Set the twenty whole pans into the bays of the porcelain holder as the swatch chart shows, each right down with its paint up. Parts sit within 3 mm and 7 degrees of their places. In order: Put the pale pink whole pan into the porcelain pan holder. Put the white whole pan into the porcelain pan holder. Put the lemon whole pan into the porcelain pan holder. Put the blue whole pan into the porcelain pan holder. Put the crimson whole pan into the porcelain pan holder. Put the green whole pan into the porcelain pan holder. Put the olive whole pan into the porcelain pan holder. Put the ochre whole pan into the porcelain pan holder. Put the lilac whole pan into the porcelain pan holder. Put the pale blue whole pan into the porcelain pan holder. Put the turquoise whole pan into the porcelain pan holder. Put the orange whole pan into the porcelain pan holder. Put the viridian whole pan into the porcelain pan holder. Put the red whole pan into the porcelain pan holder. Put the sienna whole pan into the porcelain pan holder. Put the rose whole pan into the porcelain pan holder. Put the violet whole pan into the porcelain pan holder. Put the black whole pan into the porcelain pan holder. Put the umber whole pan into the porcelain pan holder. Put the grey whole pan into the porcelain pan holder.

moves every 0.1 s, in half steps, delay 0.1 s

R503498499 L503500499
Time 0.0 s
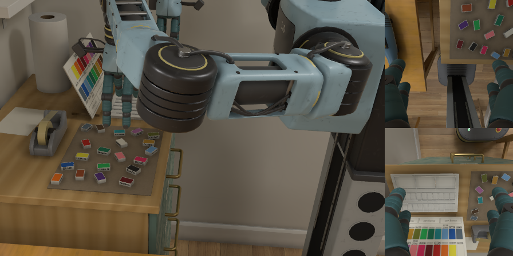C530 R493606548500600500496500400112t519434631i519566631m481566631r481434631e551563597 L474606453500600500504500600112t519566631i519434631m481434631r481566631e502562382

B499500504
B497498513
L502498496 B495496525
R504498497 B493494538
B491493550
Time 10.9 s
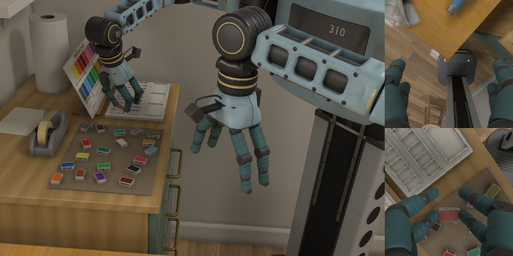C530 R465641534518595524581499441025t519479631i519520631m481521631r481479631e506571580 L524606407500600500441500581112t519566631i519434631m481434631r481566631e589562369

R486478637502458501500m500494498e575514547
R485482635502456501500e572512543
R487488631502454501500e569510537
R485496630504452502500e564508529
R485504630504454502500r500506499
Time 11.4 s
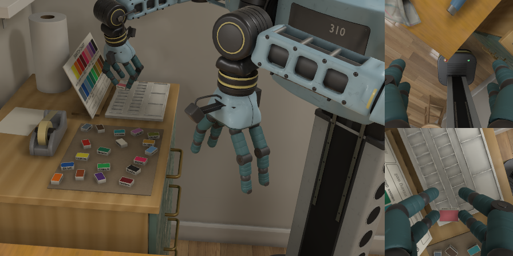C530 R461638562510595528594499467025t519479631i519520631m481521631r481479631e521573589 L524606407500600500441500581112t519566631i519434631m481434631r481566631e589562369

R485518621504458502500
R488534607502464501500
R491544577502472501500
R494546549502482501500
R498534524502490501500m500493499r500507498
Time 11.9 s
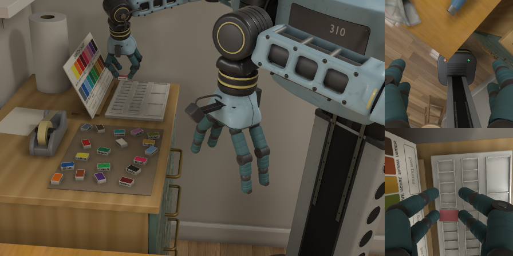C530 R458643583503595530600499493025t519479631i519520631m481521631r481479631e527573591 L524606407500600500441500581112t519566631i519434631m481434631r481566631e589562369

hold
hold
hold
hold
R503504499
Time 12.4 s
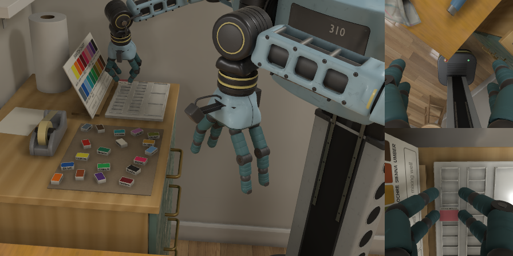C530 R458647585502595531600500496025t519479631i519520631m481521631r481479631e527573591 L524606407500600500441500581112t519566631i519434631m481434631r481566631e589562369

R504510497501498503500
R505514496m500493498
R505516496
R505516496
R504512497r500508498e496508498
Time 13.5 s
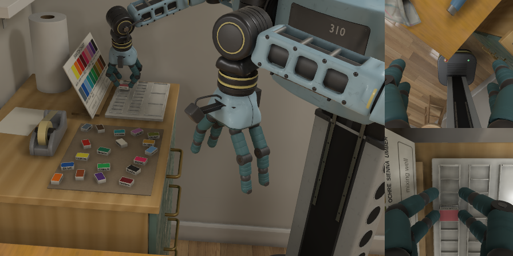C530 R458651585500595531600501497025t519479631i519520631m481521631r481479631e527574591 L524606407500600500441500581112t519566631i519434631m481434631r481566631e589562369

R503510499
R503512499
R503512499
R503512499
hold
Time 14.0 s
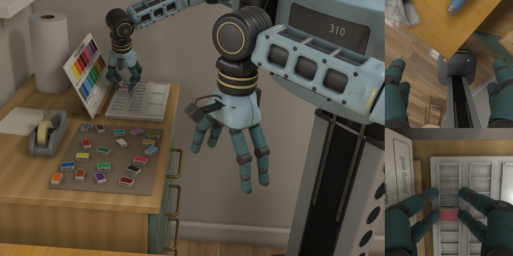C530 R458653585501595530600500496025t519479631i519520631m481521631r481479631e526574591 L524606407500600500441500581112t519566631i519434631m481434631r481566631e589562369

hold
Rr500509497
hold
hold
Rt500492500i500508500m500501499r500500498
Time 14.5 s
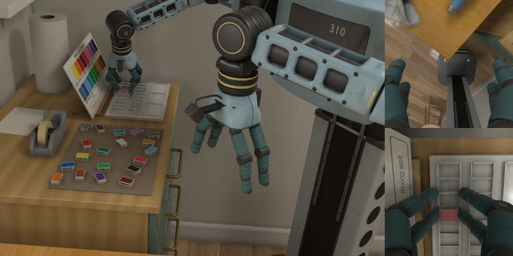C530 R458654585501595530600500496025t519479631i519520631m481521631r481479631e526574591 L524606407500600500441500581112t519566631i519434631m481434631r481566631e589562369

Rm500502499r500498499
Rm500503499r500497499
Rm500504499r500496499
Rm500505500r500495500
Rm500504501r500495501
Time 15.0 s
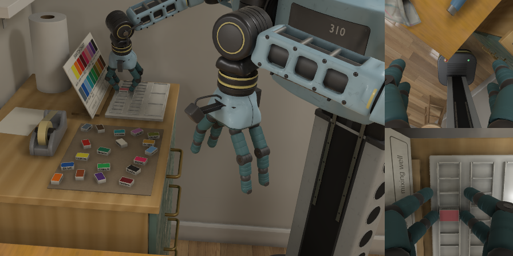C530 R458654585501595530600500496040t519471631i519528631m481525630r481476630e526574591 L524606407500600500441500581112t519566631i519434631m481434631r481566631e589562369

R503494499m500503501
R504486500
R504470497500502500500
R504452493500506500500
R506442472501514498500
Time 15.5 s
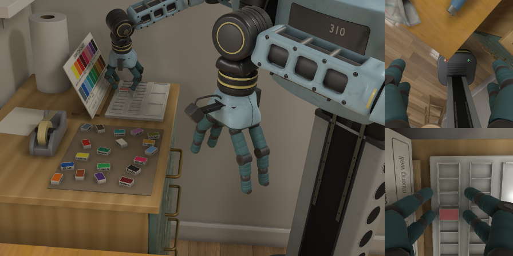C530 R459652585501595530600500495041t519471631i519528631m481528631r481472631e527574591 L524606407500600500441500581112t519566631i519434631m481434631r481566631e589562369

R510436439501524498500
R514444410501534498500e472504489
R517458391500542500500
R518476381500546500500
R519492372501546498500
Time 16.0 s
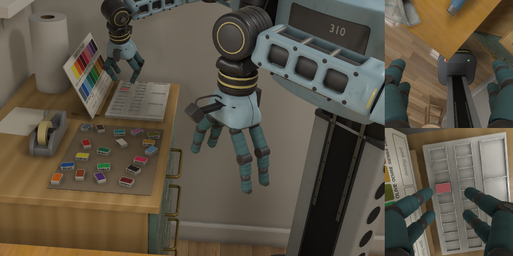C530 R461641570507595530597500475041t519471631i519528631m481528631r481472631e522574589 L524606407500600500441500581112t519566631i519434631m481434631r481566631e589562369

R520504365501544498500
R520510361501542498500
R520514361498540499500
R520516361498540499500
R520518361498540499500
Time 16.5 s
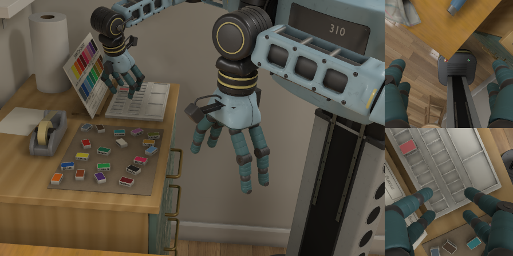C530 R464642543516595527585501448041t519471631i519528631m481528631r481472631e506572580 L524606407500600500441500581112t519566631i519434631m481434631r481566631e589562369

R520520361498540499500
R517522366498540499500
R517522375498538499500
R515522395498532499500e446498431
R513522421497526501500e460496443
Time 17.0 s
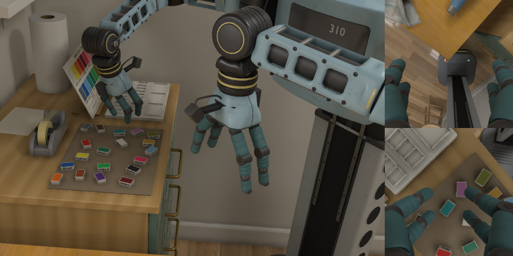C530 R467646516523595522568500427041t519471631i519528631m481528631r481472631e492571565 L524606407500600500441500581112t519566631i519434631m481434631r481566631e589562369

R509516450499520502500e477498463
R504510475
hold
hold
hold
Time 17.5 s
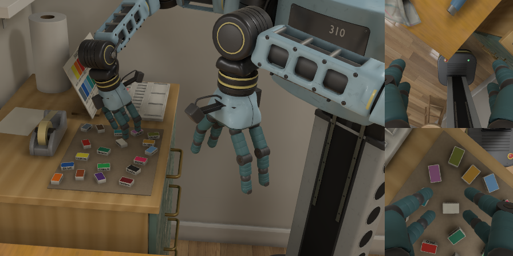C530 R469649507525595519560500420041t519471631i519528631m481528631r481472631e489571561 L524606407500600500441500581112t519566631i519434631m481434631r481566631e589562369

R503498499
R503500499
R505508498
R507518499498498499500
R509528500
R507534499
R504530500
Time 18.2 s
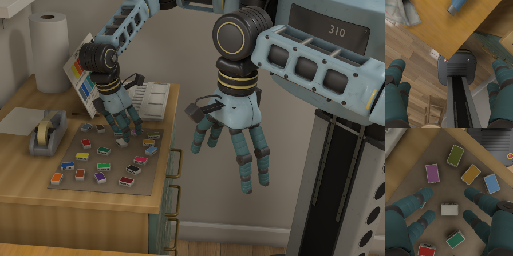C530 R469653507525595518560499420041t519471631i519528631m481528631r481472631e489572560 L524606407500600500441500581112t519566631i519434631m481434631r481566631e589562369

R504522500
R502512501
hold
hold
Rt500505500i500495500m500495500r500504500
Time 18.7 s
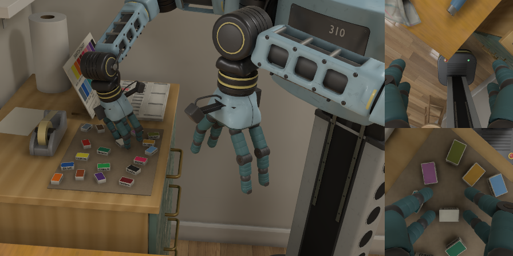C530 R469657507525595518560499420041t519471631i519528631m481528631r481472631e488573559 L524606407500600500441500581112t519566631i519434631m481434631r481566631e589562369

R503498499
Rt500505500i500495500r500504500
Rt500505500i500495500m500496500r500504500
Rt500505500i500495500m500496500r500504500
Rm500496500r500504500
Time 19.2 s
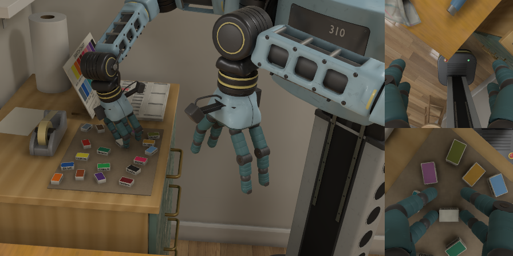C530 R469657507525595518560499420026t519479631i519522631m481522631r481477631e488573559 L524606407500600500441500581112t519566631i519434631m481434631r481566631e589562369

Rt500501500i500499500m500499500r500501500
Rt500503499i500495499m500495499r500505499
R502496501t500506498i500490497m500489497r500511497
R504476502499496502500t500507497i500488496m500487496r500513496
R501454507499490502500m500488496r500512496
R496432525500478500500t500501499i500498499m500491497r500509497
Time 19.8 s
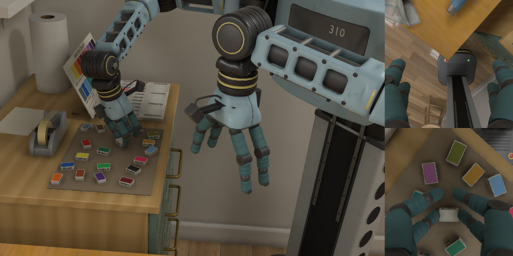C530 R469654507524595518562499421006t519487629i519510628m481520631r481479631e489572561 L524606407500600500441500581112t519566631i519434631m481434631r481566631e589562369

R492422545500468500500t500495502i500507502m500496499r500504499
R486428565502458501500t500492502i500511503m500499500r500501500
R483442579502454501500t500493502i500510503m500500501r500501500
R481458587502452501500m500499500r500501500
R478470592500450500500
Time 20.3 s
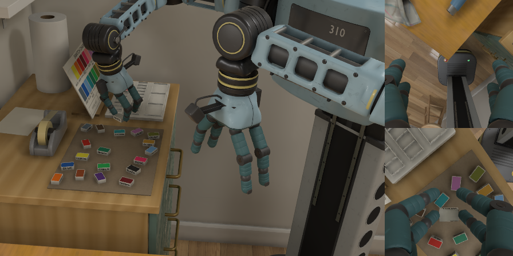C530 R466641520518595524581500441023t519480631i519519631m481522632r481478631e496570570 L524606407500600500441500581112t519566631i519434631m481434631r481566631e589562369

R479484595502450501500
R477496599503450499500r500502500
R477510599502450501500m500498499
R477524599502452501500m500497499r500503500
R478540588502454501500
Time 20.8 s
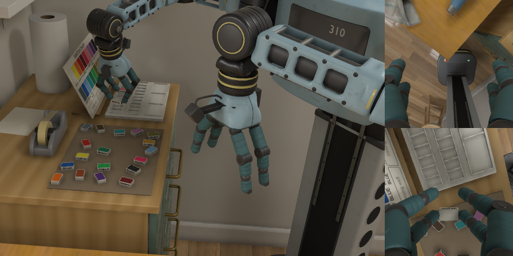C530 R460640540509595528596499472024t519479631i519520631m481522631r481478631e506572580 L524606407500600500441500581112t519566631i519434631m481434631r481566631e589562369

R483552575502458501500
R488554552502466501500
R492548532502474501500r500504499
R497530514501484503500m500497499
hold
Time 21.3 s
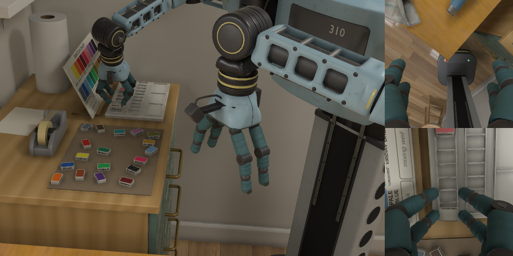C530 R457650551502595531600499495024t519479631i519520631m481522631r481479632e510572583 L524606407500600500441500581112t519566631i519434631m481434631r481566631e589562369

Rm500496499
R503500499
hold
hold
Rr500504498
Rr500505498
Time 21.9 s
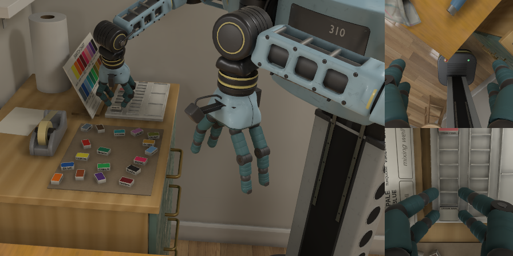C530 R457651551501595531600500497024t519479631i519520631m481521631r481479632e510572583 L524606407500600500441500581112t519566631i519434631m481434631r481566631e589562369

R503502499500498500500m500495499
R502504501
R502508501
R502510501
R503512499
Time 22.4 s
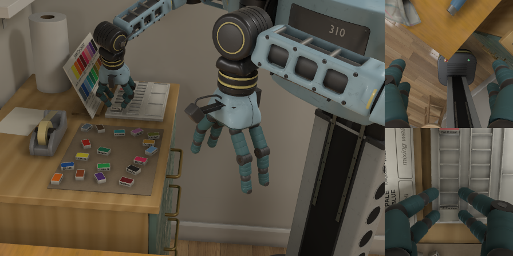C530 R457652551501595531600500497024t519479631i519520631m481521631r481479631e509572583 L524606407500600500441500581112t519566631i519434631m481434631r481566631e589562369

R503512499m500494499
hold
Rr500505499
hold
hold
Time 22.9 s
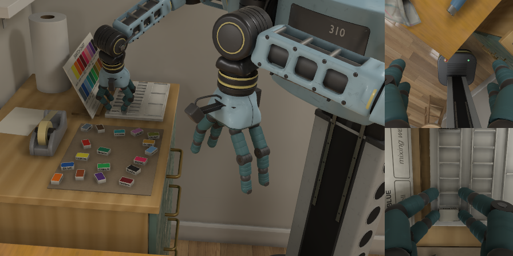C530 R457654551501595531600500497024t519479631i519520631m481521631r481479631e509572582 L524606407500600500441500581112t519566631i519434631m481434631r481566631e589562369

Rt500492500i500508500m500503499r500497499
Rm500504499r500496499
Ri500507500m500505499r500495499
Rm500505500r500495500
R503496499m500504500r500496501
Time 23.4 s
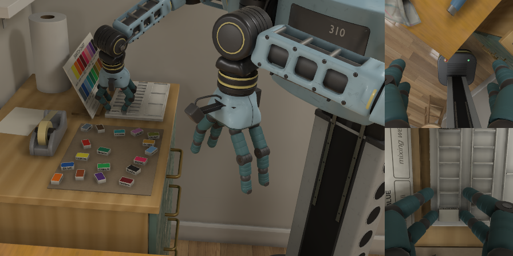C530 R457654551501595531600500497039t519472631i519527631m481525630r481475630e509573582 L524606407500600500441500581112t519566631i519434631m481434631r481566631e589562369

R503488499
R501478498
R499464488
R497456471
R491454436
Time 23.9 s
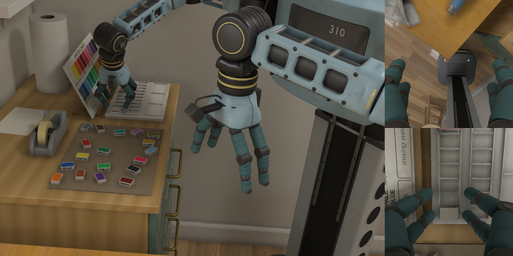C530 R457651550501595530600500497040t519471631i519528631m481528631r481471631e509572582 L524606407500600500441500581112t519566631i519434631m481434631r481566631e589562369

R483456405
R476460379500502500500
R474466366e415482414 Le499502502
R474476362500504500500
R472486361502504501500
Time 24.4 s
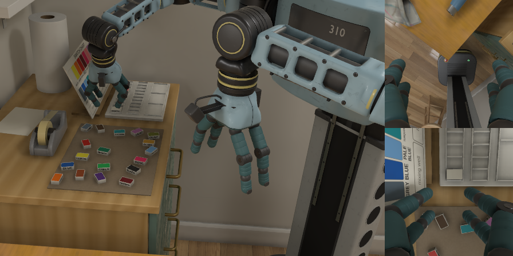C530 R452643529501595531600500497040t519471631i519528631m481528631r481471631e495570569 L524606407500600500441500581112t519566631i519434631m481434631r481566631e589562369

R474502362
R474514362500502500500
R477526370
R478530384497502501500
R485532410
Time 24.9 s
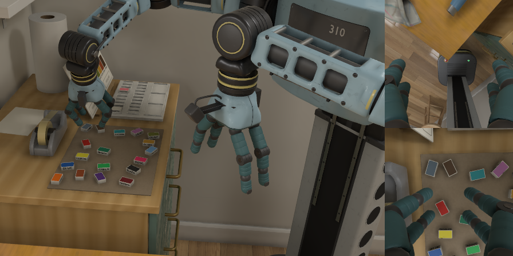C530 R446645501502595532600499494040t519471631i519528631m481528631r481471631e482570545 L524606407500600500441500581112t519566631i519434631m481434631r481566631e589563369

R491528436
R496520466
hold
R500502496499500502500
R503500499
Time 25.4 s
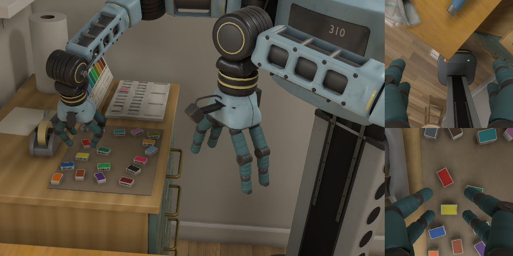C530 R444649491502595531600500494040t519471631i519528631m481528631r481471631e481572536 L524606407500600500441500581112t519566631i519434631m481434631r481566631e589562369

hold
hold
R502504501
R503514504
R503526504
R503534504
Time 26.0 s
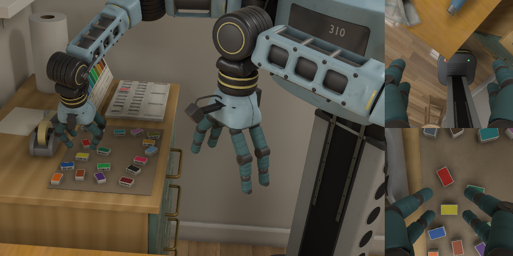C530 R444651491502595531600500494040t519471631i519528631m481528631r481471631e481573536 L524606407500600500441500581112t519566631i519434631m481434631r481566631e589563369

R502532501
R502526501
R502516501
hold
hold
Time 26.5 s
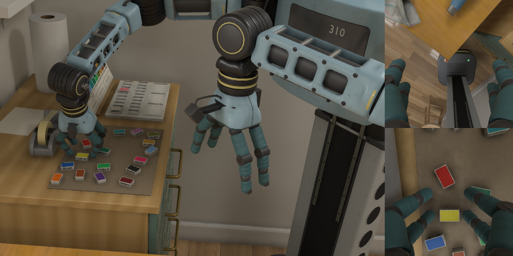C530 R444657491502595531600500494040t519471631i519528631m481528631r481471631e481575535 L524606407500600500441500581112t519566631i519434631m481434631r481566631e589563369

Rt500501500i500499500r500501500
Rt500510500i500495500m500496500r500505500
hold
Rt500504500i500495500r500505500
Rt500503500i500495500m500496501r500505500
Ri500495500r500505500
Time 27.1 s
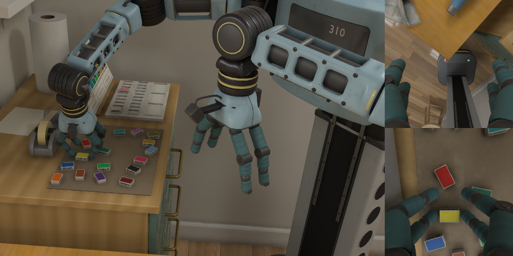C530 R444657491502595531600500494028t519479631i519523631m481524631r481476631e481575535 L524606407500600500441500581112t519566631i519434631m481434631r481566631e589563369

Rm500496500r500504500
Rm500498499r500503499
Rt500503499i500494498m500493498r500507498
R504486502t500506498i500490496m500488496r500512496
R504466505t500506498i500490496r500512496
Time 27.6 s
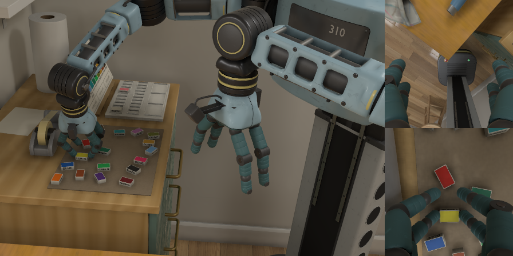C530 R444656491502595531600500494015t519484630i519515630m481522631r481480631e481575535 L524606407500600500441500581112t519566631i519434631m481434631r481566631e589563369

R513448527t500503499i500495498m500490497r500510497
R523438558t500498500i500503501m500494498r500506498
R533442590t500494502i500509503m500498500r500501500
R539450614t500493502i500510503m500499500r500499500
R539464627500498500500
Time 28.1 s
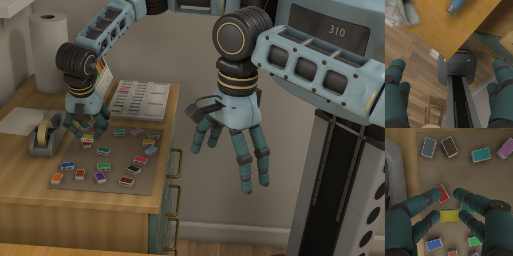C530 R448646503501595531600501494018t519482630i519517630m481522631r481479631e484570550 L524606407500600500441500581112t519566631i519434631m481434631r481566631e589563369

R537476631m500498500r500501500
R530490634m500497500
R525500636
R522510637503498499500m500497500r500502500
R521514638
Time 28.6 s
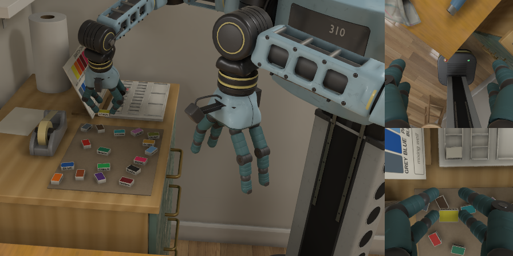C530 R454644531501595530600501495024t519480631i519520631m481522631r481478632e498571573 L524606407500600500441500581112t519566631i519434631m481434631r481566631e589563369

R520520633r500503499
R518524623m500497499
R517528600r500504499e559512538
R513530573
R507526542r500504499
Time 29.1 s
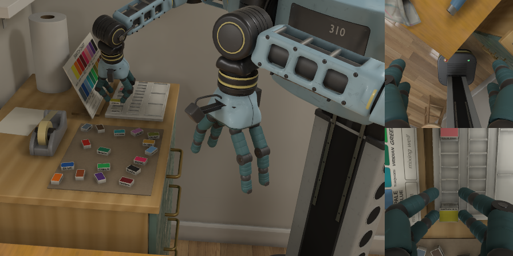C530 R457649554501595531600500496024t519480631i519520631m481521631r481478631e512573584 L524606407500600500441500581112t519566631i519434631m481434631r481566631e589563369

R505516521m500496499
hold
Rr500505499
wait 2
R503502499
R503506499498498499500r500505499
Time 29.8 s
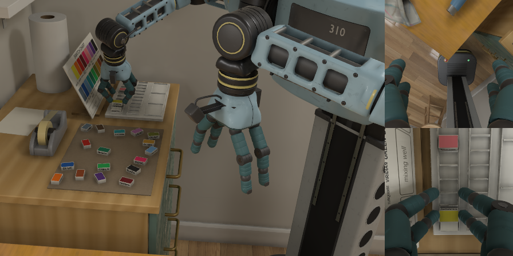C530 R457651557501595531600500496024t519480631i519520631m481521631r481479631e513573585 L524606407500600500441500581112t519566631i519434631m481434631r481566631e589563369

R502510501m500495499
R502510501
R502510501
R503510499
Rm500495498
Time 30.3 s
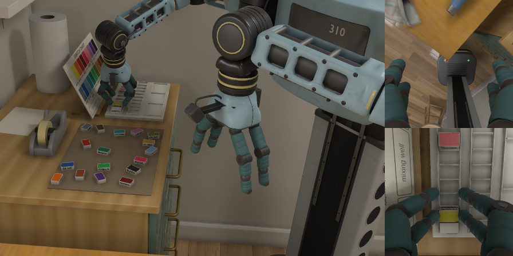C530 R457653557501595530600500497024t519480631i519520631m481521631r481479631e513573585 L524606407500600500441500581112t519566631i519434631m481434631r481566631e589563369

Rr500506498
Rm500494498
hold
hold
Rt500492500i500508500m500503499r500497499
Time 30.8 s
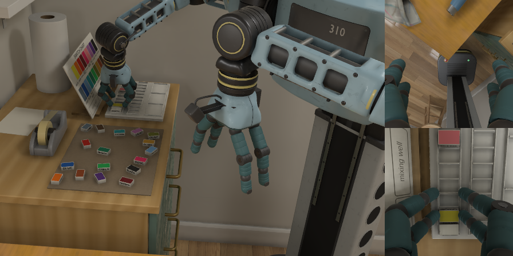C530 R457654557501595530600500497024t519480631i519520631m481521631r481479631e513573585 L524606407500600500441500581112t519566631i519434631m481434631r481566631e589563369

Rm500504499r500495499
Rm500505499r500494499
Rm500505500r500495500
Rm500504501r500496501
hold
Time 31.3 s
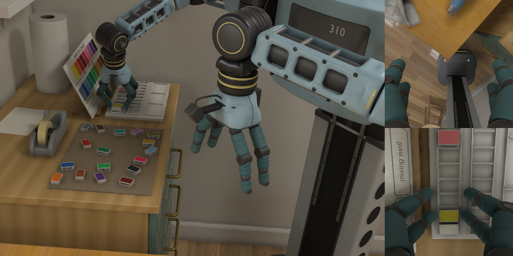C530 R457654557501595530600500497040t519472631i519528631m481528631r481472631e513573585 L524606407500600500441500581112t519566631i519434631m481434631r481566631e589563369

R503494499
R503486499
R503476495
R501466485
R497462460
R493462428500498500500
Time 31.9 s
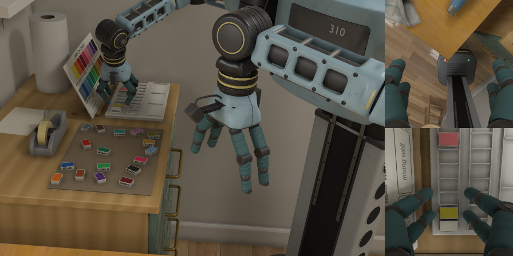C530 R457650556501595530600500497040t519472631i519528631m481528631r481471631e513573585 L524606407500600500441500581112t519566631i519434631m481434631r481566631e589563369

R488468399
R485472379500496500500
R486478370500496500500
R486480365500494500500
R486482370500494500500
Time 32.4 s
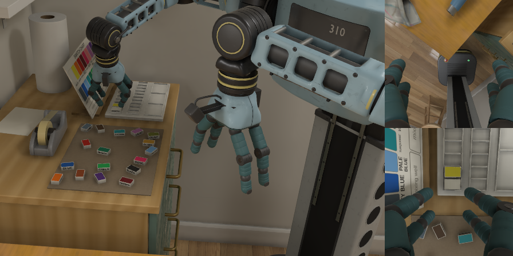C530 R454645534500595531600500499040t519472631i519528631m481528631r481471631e498571573 L524606407500600500441500581112t519566631i519434631m481434631r481566631e589563369

R486484377500494500500e432484411
R489486390499492502500e445484416 Le500498500
R492488405499490502500
R489490410499488502500
R485490401499486502500
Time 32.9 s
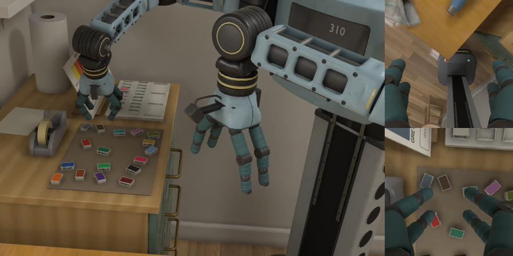C530 R451642510499595531600500504040t519472631i519528631m481528631r481471631e487568557 L524606407500600500441500581112t519566631i519434631m481434631r481566631e589562369

R478494388498486499500
R468500378498484499500
R458512384499484502500
R446526401499484502500
R447534429499486502500
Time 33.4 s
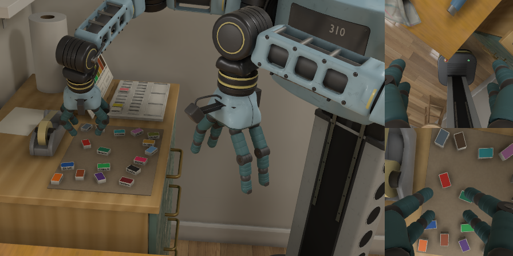C530 R444643488496595531599499515040t519472631i519528631m481528631r481471631e480569534 L524606406500600500441500581112t519566631i519434631m481434631r481566631e589562369

R455538458499488502500
R470532479
R483520493498494504500
hold
hold
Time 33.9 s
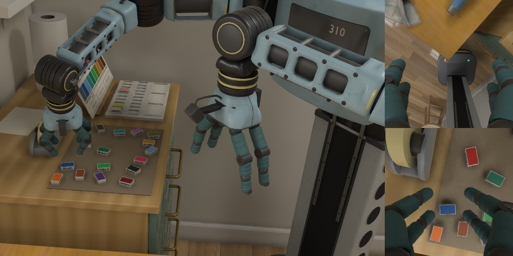C530 R437649480494595530598500521040t519472631i519528631m481528631r481471631e480573525 L524606407500600500441500581112t519566631i519434631m481434631r481566631e590562369

R502500501
R502500501500500500500
hold
hold
R504508500500498500500
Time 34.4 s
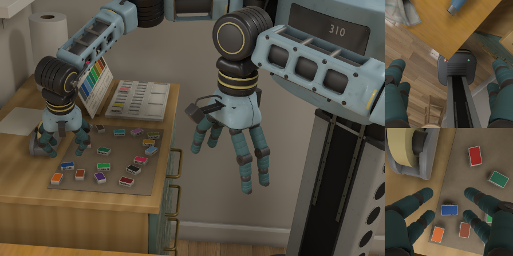C530 R437649480493595530598500522040t519472631i519528631m481528631r481471631e480573525 L524606406500600500441500581112t519566631i519434631m481434631r481566631e590562369

R504518500500496500500
R503530499
R502534501
R502530501
R503522499
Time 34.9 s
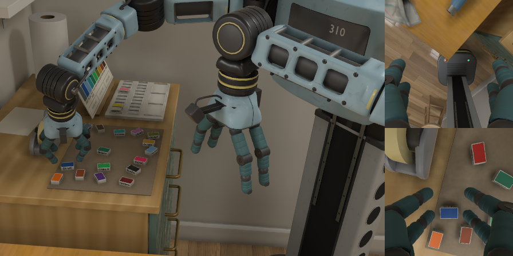C530 R437655480493595530597500523040t519472631i519528631m481528631r481471631e480575524 L524606406500600500441500581112t519566631i519434631m481434631r481566631e589562369

R504512500
hold
R502500501
Rt500505500i500495500m500495500r500505500
Ri500491500
Rt500505500i500496500m500495500r500505500
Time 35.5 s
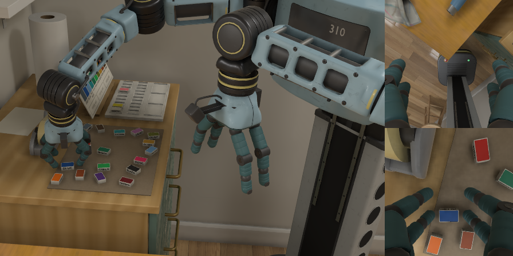C530 R437657480493595530597500523036t519474631i519526631m481527631r481473631e480576523 L524606407500600500441500581112t519566631i519434631m481434631r481566631e589562369

Rt500505500i500496500m500495500r500505500
Rt500505500i500496500m500495500r500505500
Rt500501500i500498500m500498500r500502500
Rt500503499i500494499m500493498r500507498
Rt500506498i500489497m500487496r500513496
